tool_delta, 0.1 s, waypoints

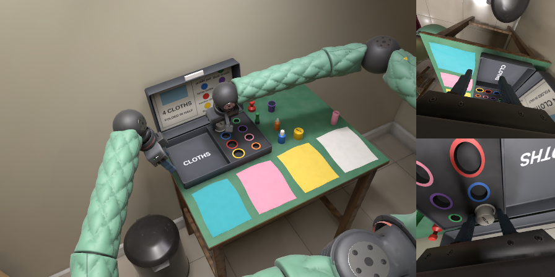R -36 904 902, -14 94 31, -91 0 -42, 48. L -199 804 654, 31 94 14, -41 0 91, 59. Camera 959, -7 73 68, 100 9 0

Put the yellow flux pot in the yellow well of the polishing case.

R495500487500500500500 L500500500500500500500
